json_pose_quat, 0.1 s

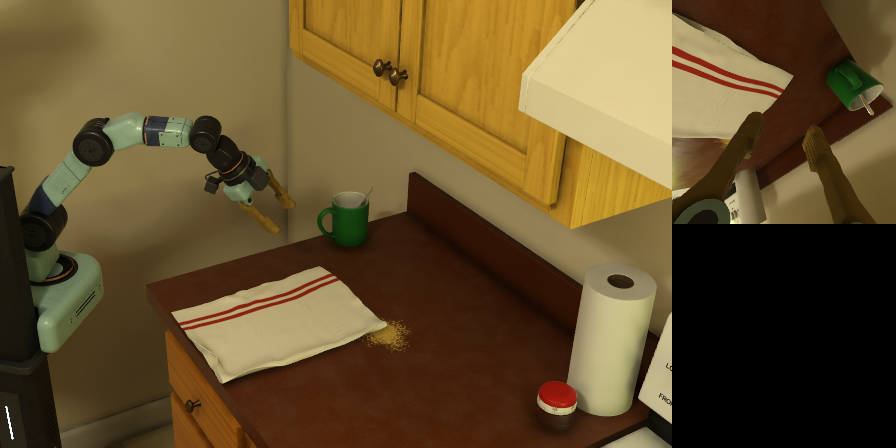R 182 -442 1069, 29 -51 -81, 85 -25 46, 46. Camera -1363 -935 1962, 85 21 -49, 25 -97 2
{"arm": {"position": [0.182, -0.442, 1.069], "rotation": [0.309, 0.791, 0.528, -0.025], "gripper": 0.046}}

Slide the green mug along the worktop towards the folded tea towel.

{"arm": {"position": [0.201, -0.443, 1.063], "rotation": [0.336, 0.840, 0.422, 0.058]}}
